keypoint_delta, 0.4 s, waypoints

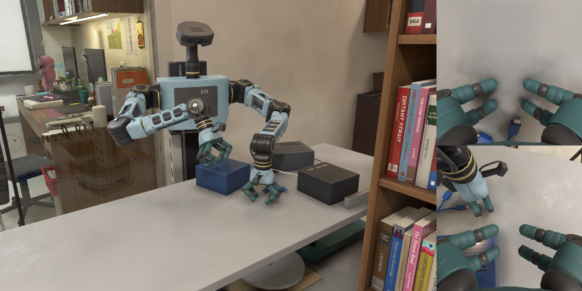R -2 426 1127, 35 85 -39, -69 -5 -72, 26, tips 19 -21 109, 19 21 109, -19 21 109, -19 -21 109. L 146 565 1108, 0 100 0, -91 0 41, 33, tips 19 26 110, 19 -24 110, -19 -25 110, -19 26 110. Base. Camera 559, -1 30 95, 100 2 0

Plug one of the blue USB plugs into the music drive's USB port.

R500500500504501503497500496t500500500i500500500m500501500r500500500 L503488504504500499495500502t500496498i500504497m500505497r500494497 B500500500
